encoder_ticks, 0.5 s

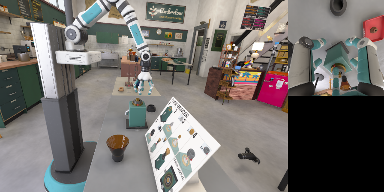R joints 7 42 111 0 27 75, 540 -58 219, -1 0 -100, 15 -99 0, 92, tips 0 -54 147, 51 -17 147, 31 44 146, -32 43 147, -51 -16 147. Torso joints 871. Base. Camera 497 -1013 521, 5 94 -33, 100 -3 6
2127,2527,3310,2044,2359,2897,92,0,-54,147,51,-17,147,31,44,146,-32,43,147,-51,-16,147,871,0,0,2048

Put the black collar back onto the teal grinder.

2033,2681,3202,2052,2305,2852,94,0,-54,147,52,-17,147,31,44,146,-32,43,147,-52,-17,147,871,0,0,2048
